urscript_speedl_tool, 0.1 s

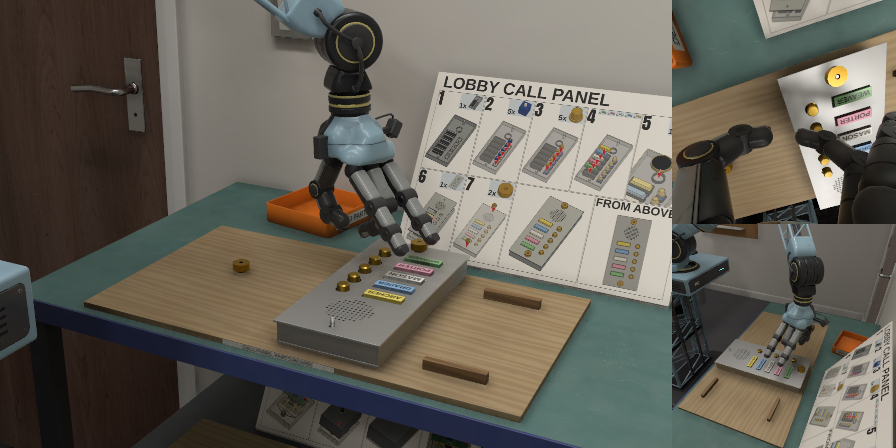R 30 482 1260, 4 100 -4, 67 -6 -74, 27, tips 0 -26 158, 30 124 157, 0 24 161, -30 124 157. Camera 557, 0 35 94, 100 -1 0

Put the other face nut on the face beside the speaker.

speedl(in_tool([-0.163, -0.172, -0.008, 0.03, 0.04, -0.54]), a=5)
rq_move(210)
set_thumb([0.000, 0.000, 0.000])
set_index([0.000, 0.000, 0.000])
set_middle([0.000, 0.000, 0.000])
set_ring([0.000, 0.000, 0.000])
